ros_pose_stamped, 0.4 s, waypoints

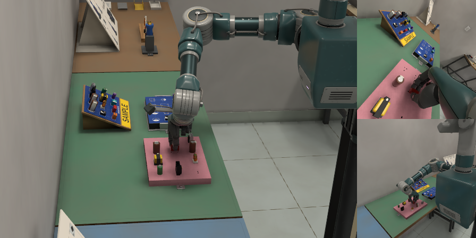R 474 -34 46, 0 -1 -100, 7 -100 1, 6, tips 15 36 124, 23 56 126, 6 57 125, -9 40 61, -21 39 55. Base. Camera 576 1558 954, -6 -89 -46, -100 6 3
pose: {position: {x: 0.4744, y: -0.0338, z: 0.0463}, orientation: {x: 0.999, y: 0.034, z: 0.001, w: 0.003}}
gripper: {position: 0.0057}
thumb: {thumb_x: 0.0149, thumb_y: 0.0358, thumb_z: 0.1239}
index: {index_x: 0.0232, index_y: 0.0563, index_z: 0.1258}
middle: {middle_x: 0.0061, middle_y: 0.0567, middle_z: 0.1249}
ring: {ring_x: -0.0094, ring_y: 0.0399, ring_z: 0.0608}
little: {little_x: -0.0208, little_y: 0.0393, little_z: 0.0548}
base: {forward: 0.0000, left: 0.0000, turn_left: 0.000}

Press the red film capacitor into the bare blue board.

pose: {position: {x: 0.4705, y: -0.0726, z: 0.0853}, orientation: {x: 0.997, y: -0.082, z: 0.001, w: 0.002}}
gripper: {position: 0.0000}
thumb: {thumb_x: 0.0169, thumb_y: 0.0568, thumb_z: 0.1159}
index: {index_x: 0.0214, index_y: 0.0443, index_z: 0.1207}
middle: {middle_x: 0.0055, middle_y: 0.0469, middle_z: 0.1202}
ring: {ring_x: -0.0104, ring_y: 0.0408, ring_z: 0.0575}
little: {little_x: -0.0209, little_y: 0.0398, little_z: 0.0525}
base: {forward: 0.0000, left: -0.0001, turn_left: 0.000}
